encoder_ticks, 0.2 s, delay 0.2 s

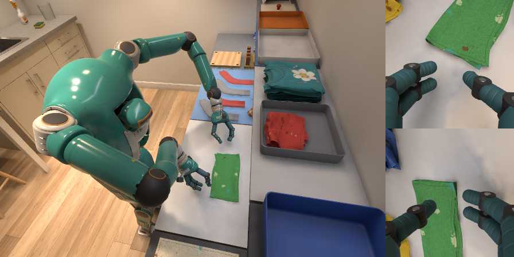R joints 83 35 -106 118 32 -88 -60, 412 -104 60, 59 -17 -79, -80 0 -60, 32, tips 0 -25 145, 12 23 146, -12 24 146. L joints 70 67 -98 101 -72 11 -126, 470 170 53, 32 -60 -73, -88 -48 0, 31, tips 0 25 146, 12 -23 146, -12 -23 147. Torso joints 486. Base. Camera 526 -557 877, -20 67 -71, 97 22 -7
2987,2442,845,3394,2414,1052,1365,32,0,-25,145,12,23,146,-12,24,146,2842,2810,936,3195,1225,2169,613,31,0,25,146,12,-23,146,-12,-23,147,486,0,0,2048

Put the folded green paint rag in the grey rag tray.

2983,2464,897,3387,2467,1077,1387,69,0,-44,145,12,42,146,-12,43,146,2842,2810,936,3195,1224,2169,614,31,0,25,146,12,-24,146,-12,-24,147,486,0,0,2048
